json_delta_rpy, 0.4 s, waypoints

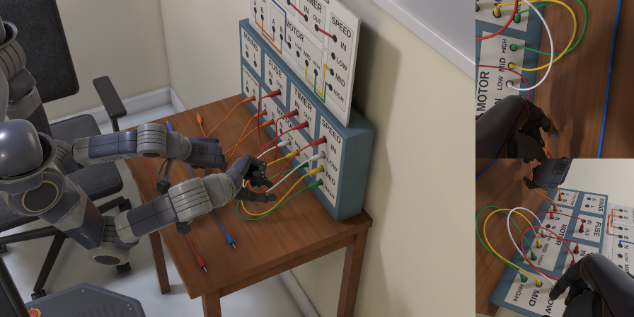R 533 -259 180, 81 -23 -53, 28 96 0, 11, tips 15 28 125, 16 65 125, 6 44 74, -10 40 66, -21 39 59. L 502 21 21, 28 50 -82, -88 48 0, 15, tips 15 -28 125, 14 -71 125, 7 -43 72, -10 -41 63, -22 -40 56. Base. Camera 138 -1064 1120, 27 67 -69, 91 -41 -3

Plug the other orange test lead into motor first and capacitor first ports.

{"right": {"position": {"x": 0.8, "y": 0.2, "z": -0.1}, "thumb": {"thumb_x": 0.7, "thumb_y": 0.8, "thumb_z": -1.0}, "index": {"index_x": -0.1, "index_y": 0.2, "index_z": -0.7}, "middle": {"middle_x": -0.1, "middle_y": 0.1, "middle_z": 0.2}, "ring": {"ring_x": -0.1, "ring_y": 0.0, "ring_z": -0.4}, "little": {"little_x": 0.3, "little_y": 0.0, "little_z": 0.0}}, "left": {"position": {"x": -0.1, "y": -0.4, "z": 0.1}, "rotation": {"roll": 0.1, "pitch": 0.1, "yaw": -0.1}, "grip": 0.17, "thumb": {"thumb_x": -0.5, "thumb_y": 3.0, "thumb_z": 0.1}, "index": {"index_x": 1.2, "index_y": -0.1, "index_z": -1.2}, "middle": {"middle_x": 0.0, "middle_y": -0.5, "middle_z": 1.9}, "ring": {"ring_x": 0.0, "ring_y": 1.1, "ring_z": 2.4}, "little": {"little_x": -0.1, "little_y": -0.2, "little_z": 1.6}}, "base": {"forward": 0.5, "left": 0.1, "turn_left": 0.0}}
